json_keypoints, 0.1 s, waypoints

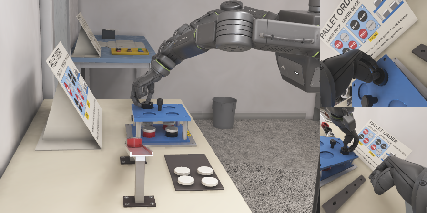R 521 -225 151, 16 24 -96, 93 29 22, 0, tips 17 37 67, 15 40 104, 5 37 62, -8 34 55, -19 33 51. L 593 -49 101, 0 0 -100, -100 0 0, 9, tips 13 -28 104, 20 -50 105, 5 -49 105, -9 -36 47, -18 -35 43. Camera 706 1355 476, -12 -96 -26, -99 11 3
{"right": {"points": [502.6, -253.2, 266.0, 511.9, -227.8, 148.6, 530.5, -222.0, 153.1], "thumb": [17.5, 37.3, 67.4], "index": [14.9, 39.7, 104.4], "middle": [5.1, 36.5, 62.2], "ring": [-8.2, 33.8, 55.5], "little": [-19.1, 32.7, 50.5]}, "left": {"points": [593.4, -49.3, 220.9, 579.0, -48.8, 100.9, 607.9, -48.7, 100.9], "thumb": [13.5, -28.4, 104.1], "index": [20.4, -50.4, 104.8], "middle": [5.5, -49.4, 104.8], "ring": [-8.7, -35.5, 46.7], "little": [-18.4, -35.3, 42.6]}}

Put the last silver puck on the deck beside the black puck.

{"right": {"points": [502.8, -252.8, 266.2, 512.1, -227.9, 148.7, 530.8, -222.1, 153.1], "thumb": [17.7, 37.1, 67.3], "index": [14.8, 39.6, 105.0], "middle": [5.1, 36.5, 62.1], "ring": [-8.1, 33.8, 55.4], "little": [-19.0, 32.7, 50.4]}, "left": {"points": [593.7, -50.2, 221.8, 574.7, -49.7, 101.8, 612.7, -49.6, 101.8], "thumb": [13.6, -23.4, 104.1], "index": [20.4, -54.9, 105.0], "middle": [5.4, -55.1, 104.8], "ring": [-8.7, -34.0, 50.7], "little": [-18.4, -33.7, 45.2]}}
